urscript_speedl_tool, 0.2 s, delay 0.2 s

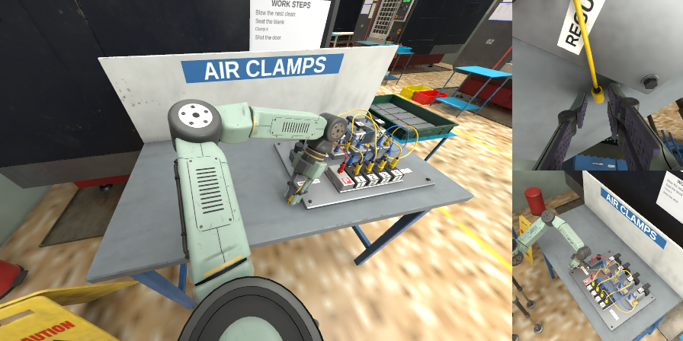R 122 465 360, -35 88 -31, 66 0 -75, 27. Base. Head -4 44. Camera 491, 0 69 72, 100 0 0

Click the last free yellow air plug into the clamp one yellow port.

speedl(in_tool([0.000, 0.000, 0.000, 0.00, 0.00, 0.00]), a=5)
rq_move(255)
set_base([0.000, 0.000, 0.00])
set_head([0.00, 0.00])
